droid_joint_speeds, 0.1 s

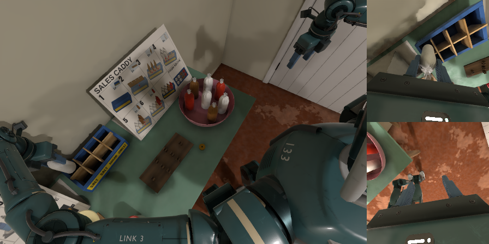R joints 118 76 -106 120 -79 96 -136, 367 -333 231, 1 0 -100, 0 -100 0, 70. L joints 105 64 -112 48 101 -87 -35, 481 607 175, 1 -1 -100, -30 -95 0, 39. Torso joints 405. Base. Camera 121 276 762, 41 -18 -89, -49 -87 -5

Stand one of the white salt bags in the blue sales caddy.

[-0.01, 0.01, -0.01, 0.00, -0.01, -0.01, -0.01, 0.36, -0.18, -0.08, -0.45, -0.05, 0.38, 0.48, -0.05, 0.74, 0.005, 0.000, 0.000, 0.00]
